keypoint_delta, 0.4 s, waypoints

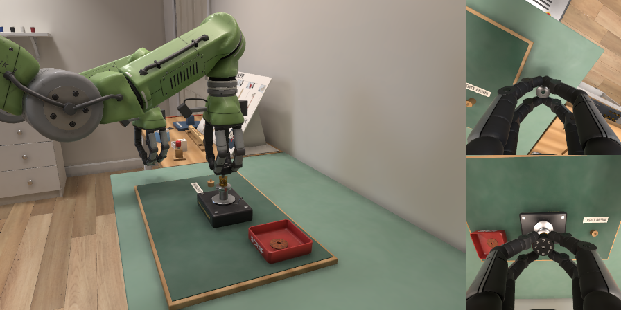R -20 242 658, 1 100 0, -38 0 93, 14, tips 19 -14 146, 18 15 146, -18 15 146, -18 -16 146. L -226 305 879, 0 100 0, -74 0 68, 0, tips 19 4 146, 18 -7 146, -18 -7 146, -18 4 146. Base. Camera 369, 0 32 95, 100 0 0

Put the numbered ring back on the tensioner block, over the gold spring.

R500504500495500513505500487t500509497i502488496m502488495r502511496 L500500500t500491495i500514493m500513494r500486493 B500500500
